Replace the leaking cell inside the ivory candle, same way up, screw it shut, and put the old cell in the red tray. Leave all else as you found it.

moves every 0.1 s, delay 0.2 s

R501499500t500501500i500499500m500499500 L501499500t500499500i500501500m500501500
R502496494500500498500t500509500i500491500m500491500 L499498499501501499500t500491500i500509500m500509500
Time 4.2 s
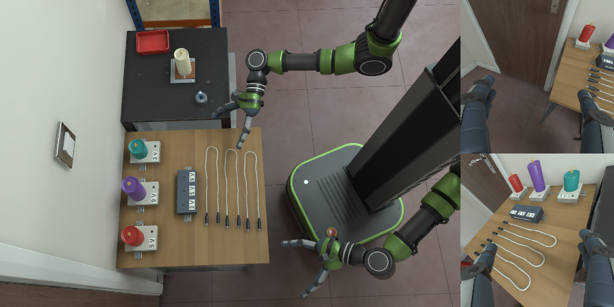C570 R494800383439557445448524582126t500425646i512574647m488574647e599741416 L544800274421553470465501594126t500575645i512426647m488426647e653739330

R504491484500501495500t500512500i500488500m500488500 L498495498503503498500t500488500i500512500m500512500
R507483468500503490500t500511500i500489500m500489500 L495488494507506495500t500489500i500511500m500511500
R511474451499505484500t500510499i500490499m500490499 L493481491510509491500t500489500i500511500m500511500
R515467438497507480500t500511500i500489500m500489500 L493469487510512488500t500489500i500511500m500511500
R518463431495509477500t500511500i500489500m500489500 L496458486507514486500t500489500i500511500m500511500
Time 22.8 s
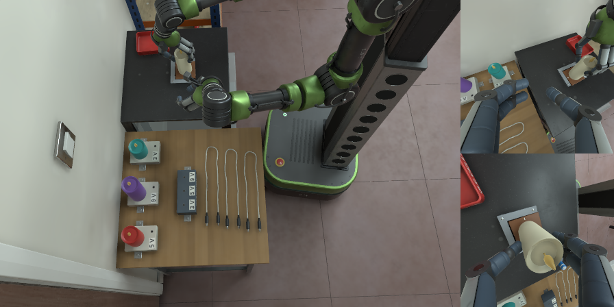C570 R453794449531595499595469496044t500469645i512530646m488530646e533723480 L464769398440574531546500589028t500523645i512478646m488478646e570742392

R501493501500497500500
R501492501
hold
hold
hold
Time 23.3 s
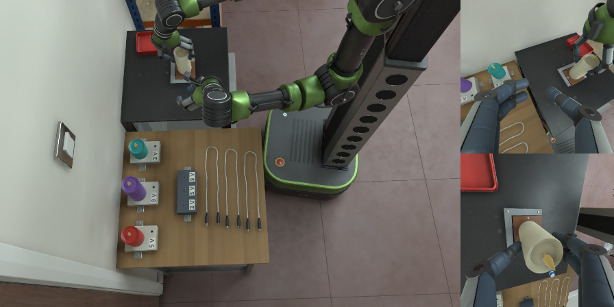C570 R453793449530595505594469516044t500469645i512530646m488530646e533723480 L464769398440574531546500589028t500523645i512478646m488478646e570742392

hold
R502494501
R502488501
R501476500
R501466501
R503458503501502501500
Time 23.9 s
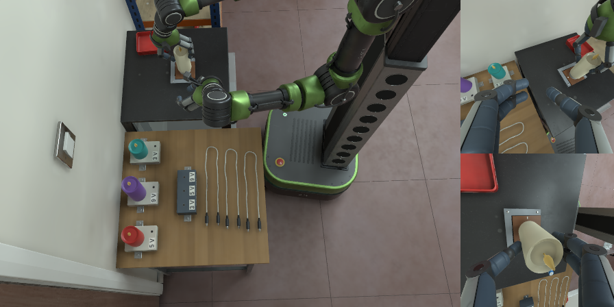C570 R453791449530595505594469516044t500469645i512530646m488530646e533723481 L464769398440574531546500589028t500523645i512478646m488478646e570742392

R508458507503506503500
R516467516508514509500
R525479525512522515500
R534491534514528522500
R539497539514530528500
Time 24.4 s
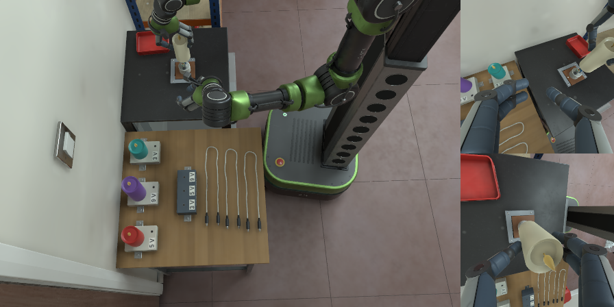C570 R455776451527596506596473509044t500469645i512530646m488530646e537726481 L464769398440574531546500589028t500523645i512478646m488478646e570742392

R541501542512528534500
R542502542511524538500
R542503542508519541500
R540503540506514541500
R533502533504509535500
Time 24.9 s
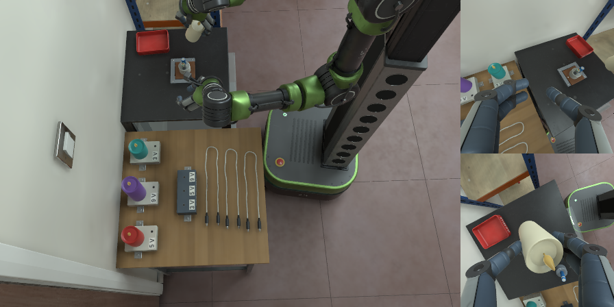C570 R468774465497598518595509471044t500469645i512530646m488530646e565739490 L464769398440574531546500589028t500523645i512478646m488478646e570742392

R524501524503505527500
R513501514502502516500
R506501506
hold
hold
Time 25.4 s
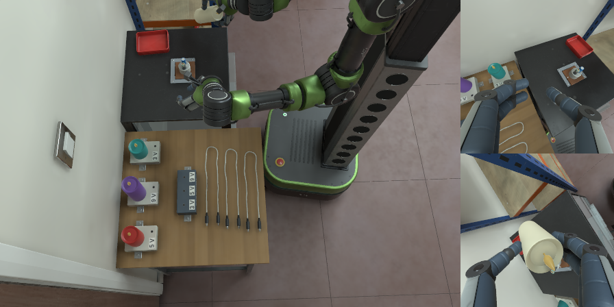C570 R481774479454584529572555458044t500469645i512530646m488530646e591741505 L464768398440574531546500589028t500523645i512478646m488478646e570742391

hold
hold
hold
L500501509496502498500
L497504519492504496500
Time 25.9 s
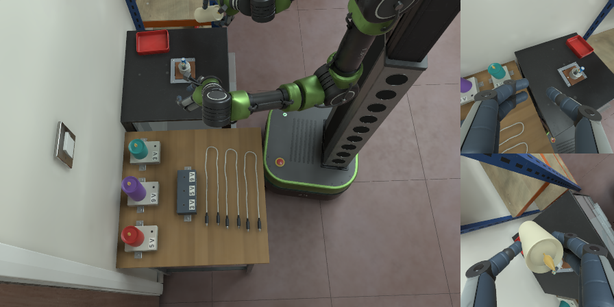C570 R481775480451582530570558458044t500469645i512530646m488530646e592741506 L464769398440574531546500589028t500523645i512478646m488478646e570742391

L494509536485507493500
L491513550480510490500
L490516561475512488500
L489517566473513487500
L489517568473513486500
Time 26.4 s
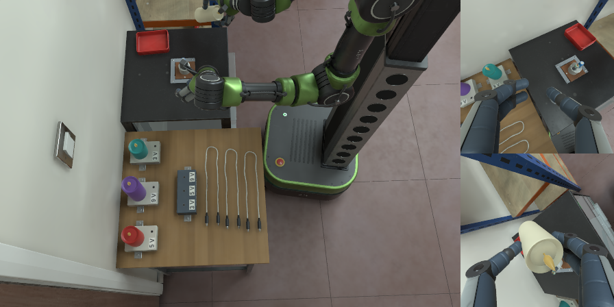C570 R481775480451582530570558458044t500469645i512530646m488530646e592741506 L462772408447582524552509585028t500523645i512478646m488478646e566741391

L489517568473513486500
L490518565476513485500
L490520559479512485500
L492523544489510483500
L494525528498507481500
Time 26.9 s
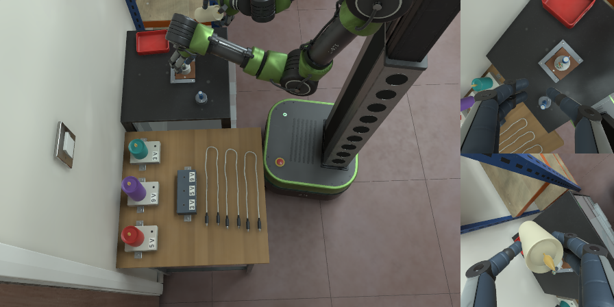C570 R481775480451582530570558458044t500469645i512530646m488530646e592741506 L458779432466594499569526568028t500523645i512478646m488478646e544737400

L497523512506504482500
L499518503508502486500
L500510499506500492500
hold
hold
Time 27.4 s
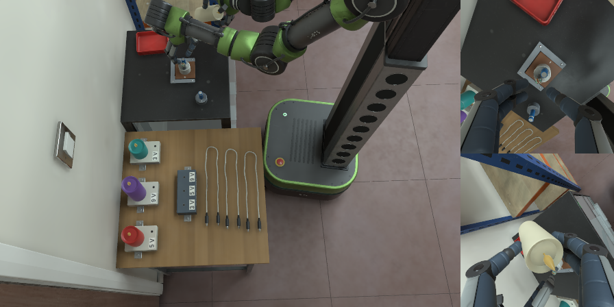C570 R481775481451582530570558458044t500469645i512530646m488530646e592741506 L455790448491599493582511557028t500523645i512478646m488478646e526729409

hold
L501503500502500499500
L501508499503500497500
Rt500521495m500482495 L500514499503500496500
L500517499503500496500
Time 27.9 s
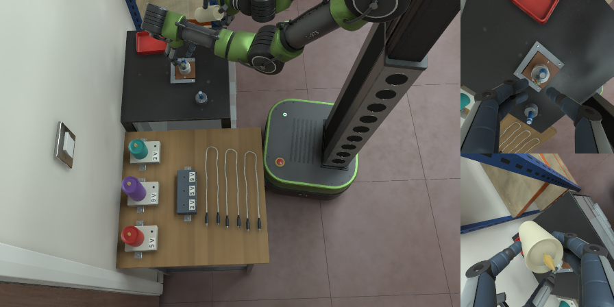C570 R481775480451582530570558458044t500469645i512530646m488530646e592741506 L455791448495600496582507557028t500523645i512478646m488478646e525728409

L500519500502500497500
L501519500
L501516500
L501511500t500496500i500504500m500504500
L501506500t500495500
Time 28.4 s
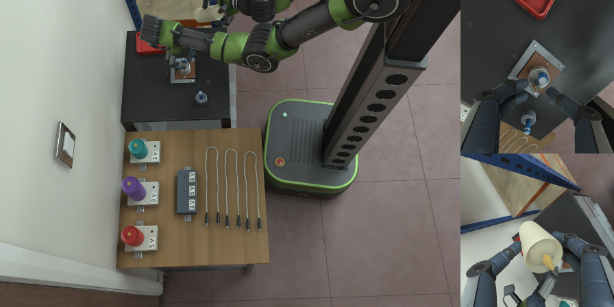C570 R481775480451582530570558458044t500469645i512530646m488529646e592741506 L455798447500600500582500557028t500523645i512478646m488478646e521725409

Li500504500m500504500
Lt500495500i500505500m500505500
Lt500495500
Lt500495500i500505500m500505500
Lt500495500i500505500m500505500
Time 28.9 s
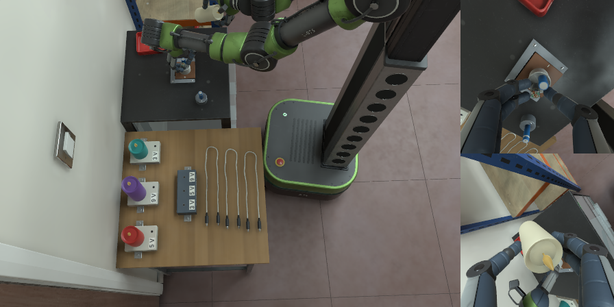C570 R481775480451582530570558458044t500469645i512530646m488529646e592741506 L455802447500600500582500557018t500518645i512483646m488483646e520725409

Lt500495500i500505500m500505500
Lt500495500i500505500m500505500
Lt500501500i500505500m500500499
Lt500498499i500501499m500502499
Lt500494497i500502498m500504498
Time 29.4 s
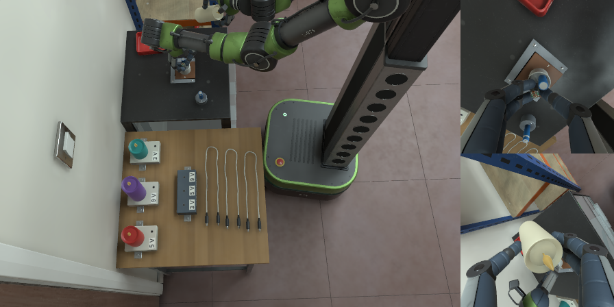C570 R481775480451582530570558458044t500469645i512530646m488529646e592741506 L455802448500600500582500557005t500511646i512489647m488488647e520725409

Lt500492497m500505499
Li500503499
Lt500495498m500505498
L502496500m500506498
L502492500i500504499
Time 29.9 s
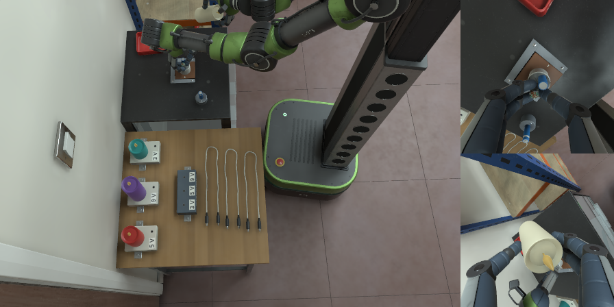C570 R481775480451582530570558458044t500469645i512530646m488529646e592741506 L455802447500600500582500557003t500510645i512490646m488488647e520725409

L502484500
L501477500499500502500t500495498
L502469500495500508500
L502464501490500514500t500494498
L501462505488499521500m500506498
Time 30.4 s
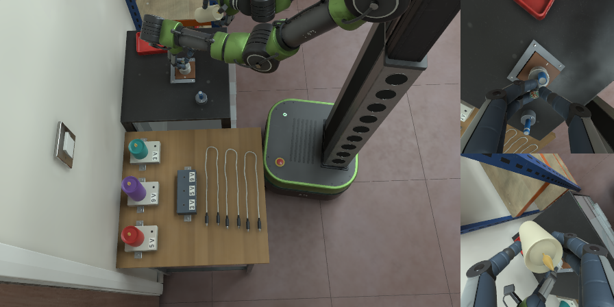C570 R481775480451582530570558458044t500469645i512530646m488529646e592741506 L455798447499600500582501557003t500510645i512491646m488489647e521726409

L496463511491497525500t500493497i500504498m500507497
L485473521502494525500i500505498m500508497
L472484532515492522500
L461496541526489519500
L455502546532486517500
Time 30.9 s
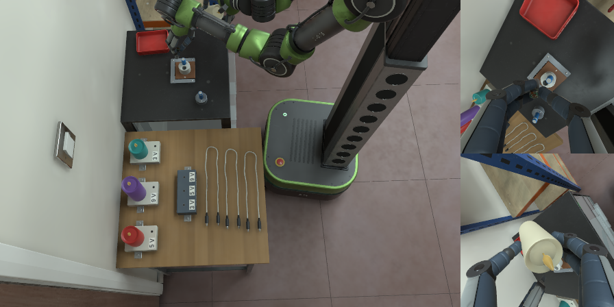C570 R481775481451582530570558458044t500469645i512530646m488529646e592741506 L452783452469594490574531560002t500509645i512491646m488489647e533732409

L453504548535481515500
L455506548534478514500
L462514541529478512500
L470523532523480510500
L482528519515486507500
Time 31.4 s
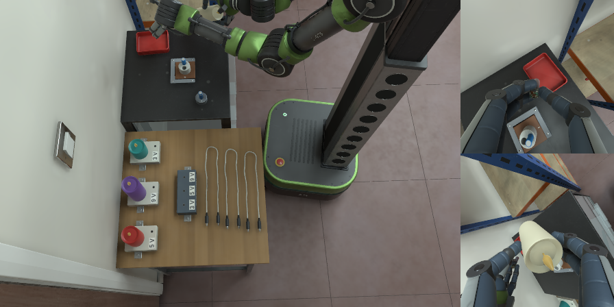C570 R481775480451582530570557458044t500469645i512530646m488529646e592741506 L434783470449584517554516583002t500509645i512491646m488489647e532731409

L491527508509492504500
L498519502
hold
hold
hold
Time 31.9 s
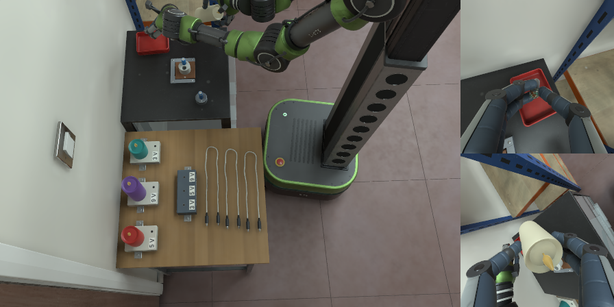C570 R481775481451582530570558458044t500469645i512530646m488529646e592741506 L426793479438574524536500593002t500509645i512491646m488489647e529730412

hold
L501504499
L501509499
L501517499
L501523499
L501525500
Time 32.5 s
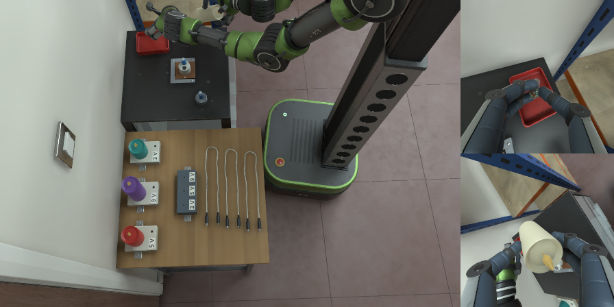C570 R481775480451582530570558458044t500469645i512530646m488529646e592741506 L426794479437574524536500593002t500509645i512491646m488489647e529729412

L501522500
L501517500
L501511499t500495498i500503498m500506497
L501506499t500498499i500501499m500502499
Lt500501500i500499500m500499500
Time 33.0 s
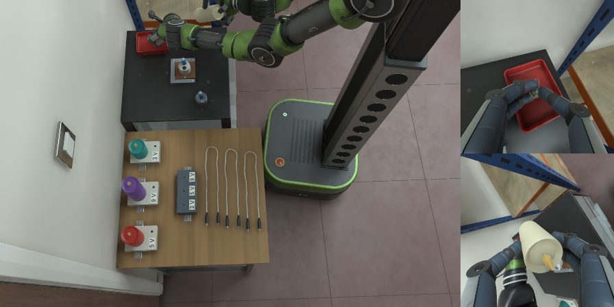C570 R481775480451582530570558458044t500469645i512530646m488529646e592741506 L426804479438574524536500593002t500509645i512491646m488489647e525727414

Lt500502500i500498500m500498500
Lt500503500i500497500m500497500
Lt500504500i500495500m500496500
Lt500511500i500489500m500489500
Li500491501m500491500
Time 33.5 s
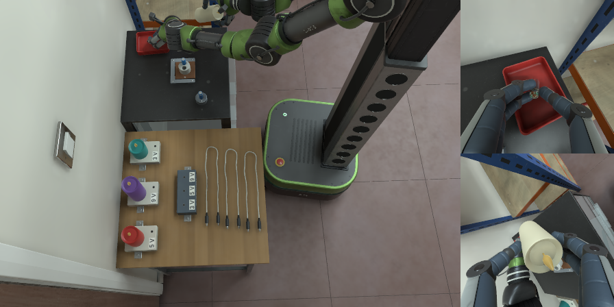C570 R481775480451582530570558458044t500469645i512530646m488529646e592741506 L426806479438574524536500593007t500512645i512489646m488486647e524726415

Lm500495500
hold
hold
Li500499500
hold
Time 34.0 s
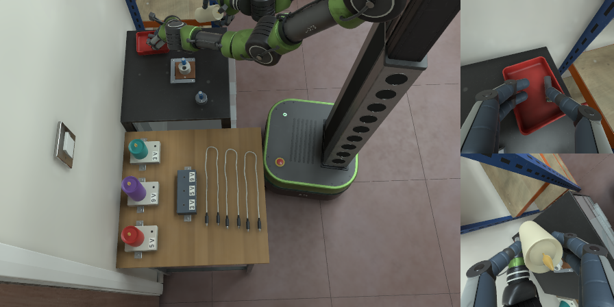C570 R481775480451582530570558458044t500469645i512530646m488529646e592741506 L426806479438574524536500593027t500523645i512479647m488478647e524726415

hold
hold
L503490499
L504480499
L508464497
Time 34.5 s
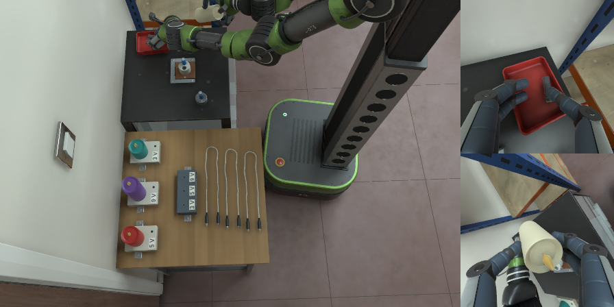C570 R481775480451582530570558458044t500469645i512530646m488529646e592741506 L426806479438574524536500593028t500523645i512478647m488478647e524726415

L512454493499500499500
L519454483497502497500
L526462471494504494500
L533475457490506491500
L539485447487507488500
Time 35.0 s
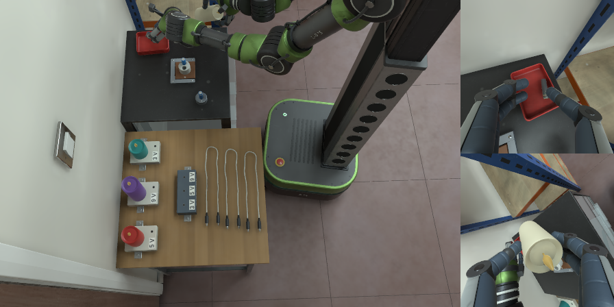C570 R481775480451582530570558458044t500469645i512530646m488529646e592741506 L428795478438575524536500593028t500523645i512478647m488478647e533732410

L542491441484506486500
L544493440482505485500
L544493440481503485500
L545493440480502484500
L545494440479499483500
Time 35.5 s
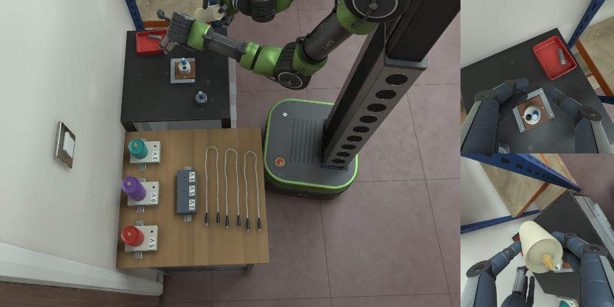C570 R481775480451582530570558458044t500469645i512530646m488529646e592741506 L445785456453587513545511589028t500523645i512478647m488478647e544737402

L544495442479498483500
L540499445482497483500
L535504452487497483500
L525515464499498482500
L514525477510499482500
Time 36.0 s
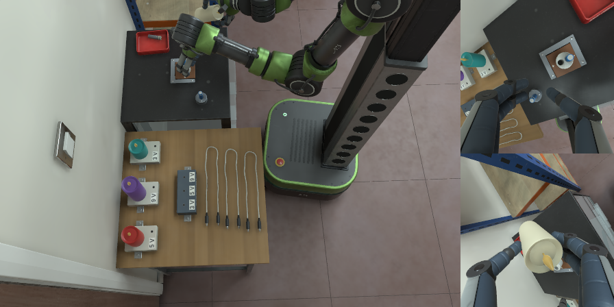C570 R481775480451582530570558458044t500469645i512530646m488529646e592741506 L462783433472595490549523584028t500523645i512478647m488478647e551739398

L505528488516499485500
L501524494515500489500
L501514498510500494500
L501506500
hold
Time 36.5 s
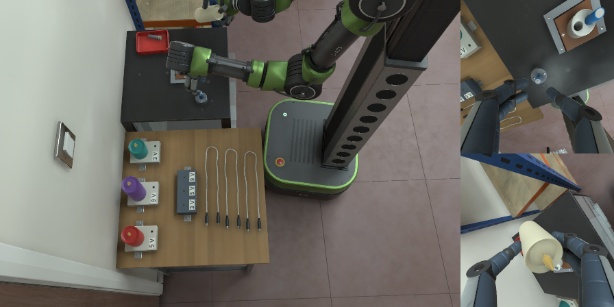C570 R481775480451582530570558458044t500469645i512530646m488529646e592741506 L470792420498600496551505586028t500523645i512478647m488478647e548739395

hold
hold
hold
L501504500
L502508500
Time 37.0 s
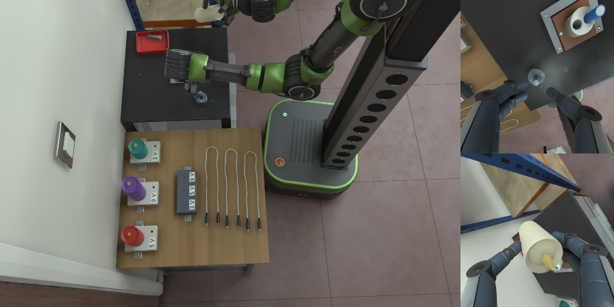C570 R481775480451582530570558458044t500469645i512530646m488529646e592741506 L470794420500600500551500586028t500523645i512478647m488478647e547739394

L502514500
L502517500
L502519500
L501518500
L501515500
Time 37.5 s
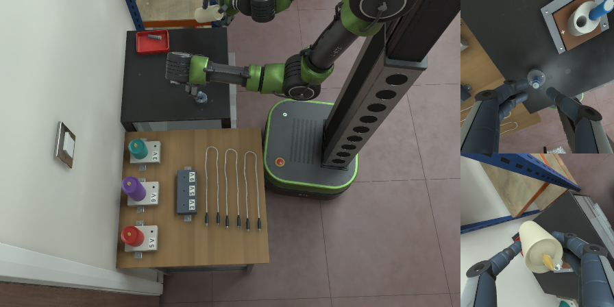C570 R481775480451582530570558458044t500469645i512530646m488529646e592741506 L470797420500600500551500586028t500523645i512478647m488478647e547739394

L501512500t500497501i500505500m500504500
L501507500t500496501m500505500
Lt500496500i500505500m500505500
Lt500494500i500505500m500505500
Lt500494500i500505500m500505500
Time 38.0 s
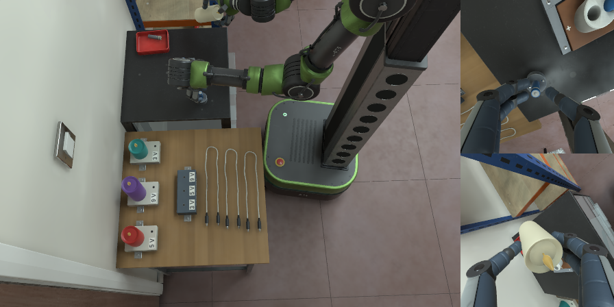C570 R481775480451582530570558458044t500469645i512530646m488529646e592741506 L470804420500600500551500586025t500522646i512480647m488479647e547738394

Lt500495500i500505500m500505500
Lt500494500i500506500m500505500
Lt500494500i500506500m500505500
Lt500494500i500506500m500505500
Lt500498499i500502499m500502499
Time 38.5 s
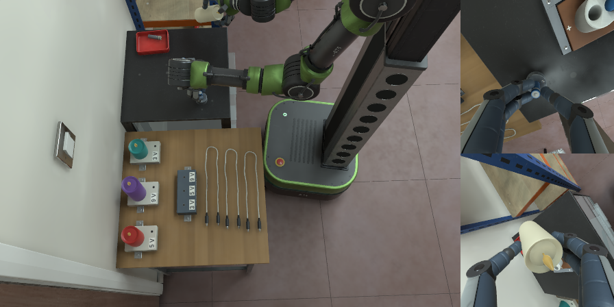C570 R481775480451582530570558458044t500469645i512530646m488529646e592741506 L470804420500600500551500586008t500513646i512488647m488487647e547738394

Lt500495497i500503498m500504498
Lt500492496i500505497m500506497
L501499500t500491496i500506497m500507497
L501496500m500508497
L501491501
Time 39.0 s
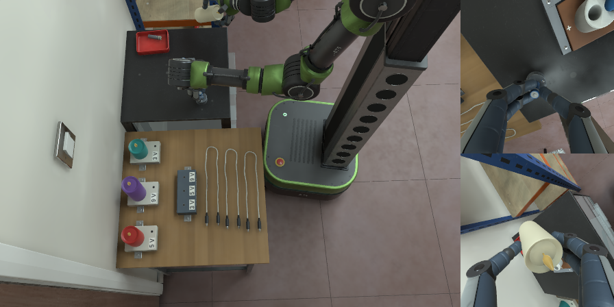C570 R481775480451582530570558458044t500469645i512530646m488529646e592741506 L470805420500600500551500586003t500510645i512491647m488489647e547738394

L501483501499500500500
L502476501497500501500
L501468502494501504500
L500464506491502506500
L493464518488508508500
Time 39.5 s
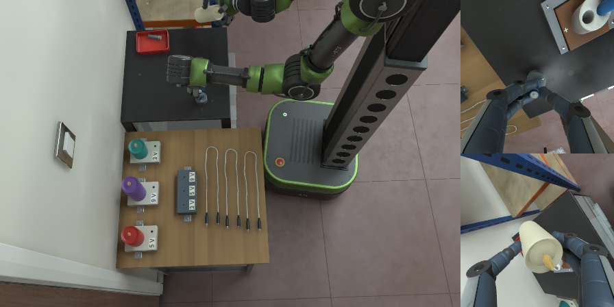C570 R481775480451582530570558458044t500469645i512530646m488529646e592741506 L470800420500600499551501586002t500510645i512492646m488489647e547739395

L486469532488513509500
L477476546488520510500
L472482554490524510500
L471488554492524507500
L474493548495521504500
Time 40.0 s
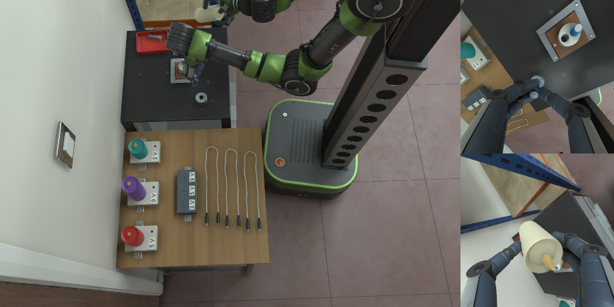C570 R481775480451582530570558458044t500469645i512530646m488529646e592741506 L466787429487598485561520577002t500510645i512492646m488489647e545738399

L482502533500515498500
L489511518506509492500
L495519506511504486500
L496522500513501483500
L497519499512500485500
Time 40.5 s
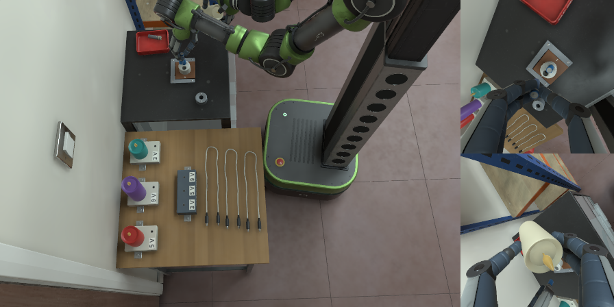C570 R481775481451582530570558458044t500469645i512530646m488529646e592741506 L456785447480597484579526556002t500510645i512492646m488489647e532731409

L498514499509500488500
hold
hold
L502500499
hold
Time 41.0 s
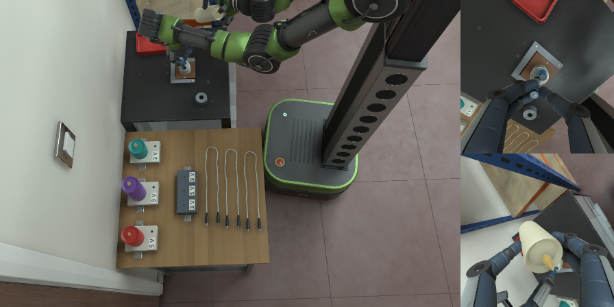C570 R481775480451582530570558458044t500469645i512530646m488529646e592741506 L455793448499600499582501557002t500510645i512492646m488489647e522726409

hold
hold
hold
L500501502499500500500
L500502503498500501500
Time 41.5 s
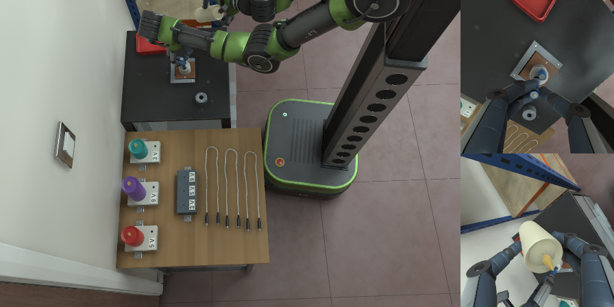C570 R481775480451582530570558458044t500469645i512530646m488529646e592741506 L455793447500600500582500557002t500510645i512492646m488489647e522726409

L501503503i500504499m500509496
L502503501498500501500
L502503499
L502503498
L502503498
